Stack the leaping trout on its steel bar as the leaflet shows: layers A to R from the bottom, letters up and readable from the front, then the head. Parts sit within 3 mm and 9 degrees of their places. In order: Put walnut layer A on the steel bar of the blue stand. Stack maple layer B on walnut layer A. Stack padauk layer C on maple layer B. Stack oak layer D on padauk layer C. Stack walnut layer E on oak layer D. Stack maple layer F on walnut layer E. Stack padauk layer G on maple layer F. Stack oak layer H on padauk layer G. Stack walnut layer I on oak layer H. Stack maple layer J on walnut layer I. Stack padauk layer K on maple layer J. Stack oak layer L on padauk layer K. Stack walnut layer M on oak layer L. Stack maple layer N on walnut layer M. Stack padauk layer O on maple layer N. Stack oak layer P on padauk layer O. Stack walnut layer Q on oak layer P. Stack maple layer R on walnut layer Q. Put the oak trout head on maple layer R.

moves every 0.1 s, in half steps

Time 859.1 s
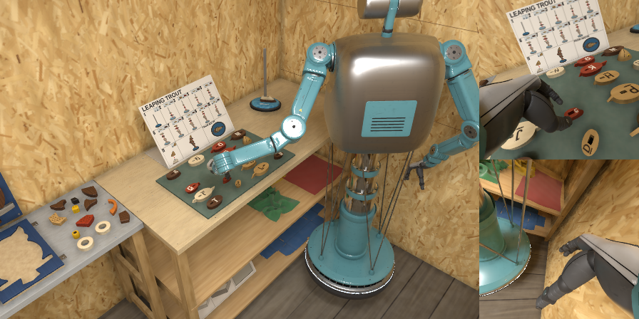C537 R697830624495596473469525592096t515488623i521606624m504606625e718719576 L469764571526591532578500437019t515477624i516429626m507456575e538704561

L513530515500502500500
L510526512
L506524506
L503518503
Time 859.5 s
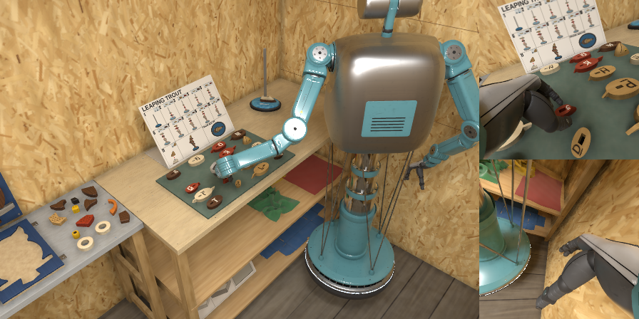C537 R697830624495596473469525592096t515488623i521606624m504606625e718719576 L471770573526591532577500437019t515477624i516429626m507456575e539707562

L501512504
hold
Li499499499
hold
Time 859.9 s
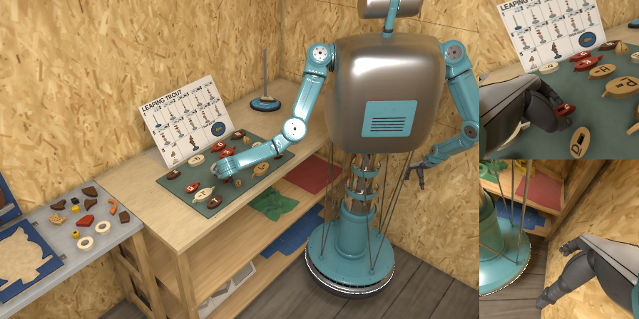C537 R697830623495596473469525592096t515488623i521606624m504606625e718719576 L471770573526591532577500437019t515477624i516430626m507456575e538707563

hold
L503504501t500498500i500502500
L503500501t500496500i500503500
hold
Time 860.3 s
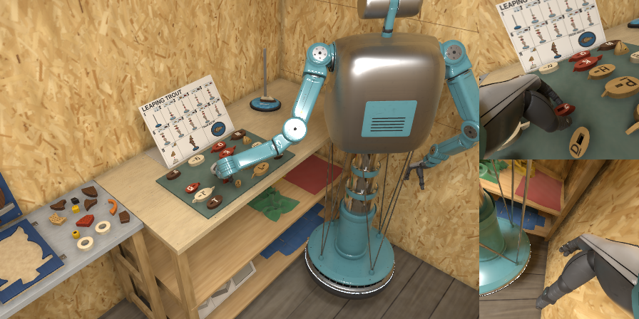C537 R697830624495596473469525592096t515488623i521606624m504606625e718719576 L471770573526591532577500436017t516476624i515431625m507456575e539707563

Lt500496500i500503500
Lt499497500i500503500
Lt499497500i500503500
Lt499497500i500504500
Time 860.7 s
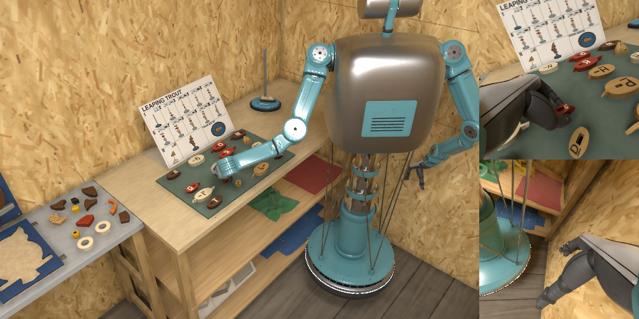C537 R697830623495596473469525592096t515488623i521606624m504606625e718719576 L471770574526591532577500437011t516472624i515434625m507456575e539707563

Lt499496500e498508507
Lt500496500i500504500e496516516
L498500501t499496500i500504500e494520523
Lt500499500i500501500e493520525
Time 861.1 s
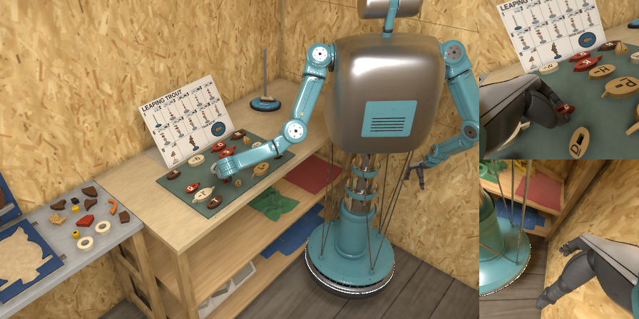C537 R697830624495596473469525592096t515488623i521606624m504606625e718719576 L471770574526591532577500437008t515470625i515437626m507456575e539710566

Lt500495498i501504498m500500498e494516521
Lm500500497
Lt500494499i500505499m500500497
Lt500496500i500504500m500500497
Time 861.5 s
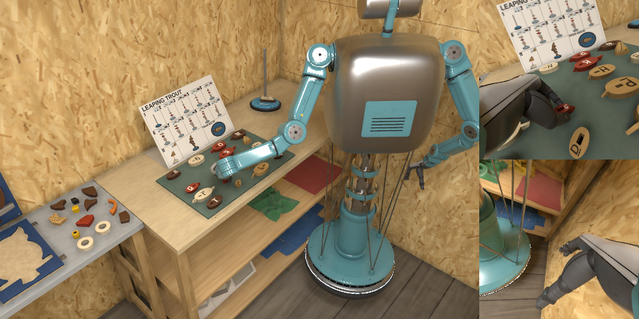C537 R697830623495596473469525592096t515488623i521606624m504606625e718719575 L471770573526591532577500437007t515469624i515437625m507456572e538712568

Lm500500497
Lm500500497
L500498500
L500486500
